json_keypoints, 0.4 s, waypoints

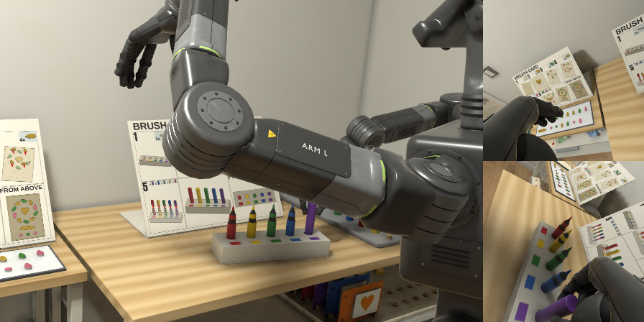R 401 -166 106, 3 2 -100, 77 63 3, 8, tips 14 31 124, 15 63 126, 7 45 63, -10 43 56, -22 42 51. L 499 282 417, 0 0 -100, -100 0 0, 96, tips 15 12 123, 21 -106 124, 4 -106 125, -13 -107 122, -28 -104 102. Base. Camera -176 999 543, 55 -80 -25, -81 -58 8
{"right": {"points": [398.2, -168.0, 226.3, 390.4, -174.6, 105.9, 412.3, -156.7, 106.8], "thumb": [14.1, 30.7, 124.2], "index": [15.4, 62.6, 126.1], "middle": [6.8, 45.3, 63.0], "ring": [-10.4, 43.4, 55.5], "little": [-22.0, 41.6, 50.9]}, "left": {"points": [499.4, 281.6, 537.4, 441.1, 281.7, 417.5, 557.1, 281.7, 417.3], "thumb": [15.0, 12.0, 123.1], "index": [21.1, -105.7, 124.2], "middle": [4.0, -106.2, 125.3], "ring": [-12.6, -106.9, 121.5], "little": [-28.2, -104.4, 102.2]}, "base": [0.0, 0.0, 0.000]}

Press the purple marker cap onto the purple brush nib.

{"right": {"points": [399.4, -184.6, 263.5, 386.4, -195.8, 142.8, 418.7, -168.5, 144.2], "thumb": [15.5, 19.8, 123.8], "index": [15.4, 73.6, 124.6], "middle": [6.8, 44.8, 68.0], "ring": [-10.4, 41.9, 59.5], "little": [-21.5, 40.1, 53.9]}, "left": {"points": [499.4, 281.4, 537.6, 441.1, 281.6, 417.7, 557.1, 281.6, 417.4]}, "base": [0.1, 0.0, 0.000]}
